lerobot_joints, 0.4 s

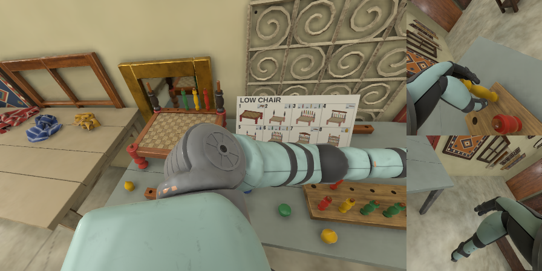R joints 65 -13 31 113 47 -165 51, 534 -212 333, -1 0 -100, 100 0 -1, 81, tips 13 -10 103, 18 89 104, 3 90 105. L joints 64 20 -21 41 60 -63 5, 705 165 96, 1 1 -100, -91 42 0, 31, tips 12 -17 104, 20 -61 105, 5 -61 105. Torso joints 232. Base. Head 81 43. Camera 79 83 640, 1 72 -69, 98 -15 -14
{"right_j1.pos": 65.3, "right_j2.pos": -13.1, "right_j3.pos": 30.9, "right_j4.pos": 113.2, "right_j5.pos": 47.3, "right_j6.pos": -164.9, "right_j7.pos": 51.2, "right_grip.pos": 100, "right_thumb_x.pos": 12.6, "right_thumb_y.pos": -10.3, "right_thumb_z.pos": 103.3, "right_index_x.pos": 17.8, "right_index_y.pos": 89.0, "right_index_z.pos": 104.3, "right_middle_x.pos": 3.4, "right_middle_y.pos": 89.6, "right_middle_z.pos": 105.3, "left_j1.pos": 64.0, "left_j2.pos": 20.1, "left_j3.pos": -21.3, "left_j4.pos": 41.4, "left_j5.pos": 59.8, "left_j6.pos": -63.4, "left_j7.pos": 4.9, "left_grip.pos": 38, "left_thumb_x.pos": 12.3, "left_thumb_y.pos": -17.5, "left_thumb_z.pos": 104.0, "left_index_x.pos": 19.9, "left_index_y.pos": -61.3, "left_index_z.pos": 105.1, "left_middle_x.pos": 5.5, "left_middle_y.pos": -60.7, "left_middle_z.pos": 104.6, "t1.pos": 231.6, "forward.pos": 0.0, "left.pos": 0.0, "turn_left.pos": 0.0, "pan.pos": 81.2, "tilt.pos": 43.0}

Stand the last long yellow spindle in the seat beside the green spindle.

{"right_j1.pos": 65.3, "right_j2.pos": -13.1, "right_j3.pos": 31.0, "right_j4.pos": 113.2, "right_j5.pos": 47.3, "right_j6.pos": -164.9, "right_j7.pos": 51.2, "right_grip.pos": 100, "right_thumb_x.pos": 12.6, "right_thumb_y.pos": -10.3, "right_thumb_z.pos": 103.3, "right_index_x.pos": 17.8, "right_index_y.pos": 89.0, "right_index_z.pos": 104.3, "right_middle_x.pos": 3.4, "right_middle_y.pos": 89.6, "right_middle_z.pos": 105.3, "left_j1.pos": 64.0, "left_j2.pos": 20.0, "left_j3.pos": -21.4, "left_j4.pos": 41.5, "left_j5.pos": 59.7, "left_j6.pos": -63.4, "left_j7.pos": 5.1, "left_grip.pos": 26, "left_thumb_x.pos": 12.4, "left_thumb_y.pos": -22.8, "left_thumb_z.pos": 104.0, "left_index_x.pos": 19.9, "left_index_y.pos": -55.7, "left_index_z.pos": 105.1, "left_middle_x.pos": 5.5, "left_middle_y.pos": -55.1, "left_middle_z.pos": 104.6, "t1.pos": 231.5, "forward.pos": 0.0, "left.pos": 0.0, "turn_left.pos": 0.0, "pan.pos": 81.1, "tilt.pos": 43.0}
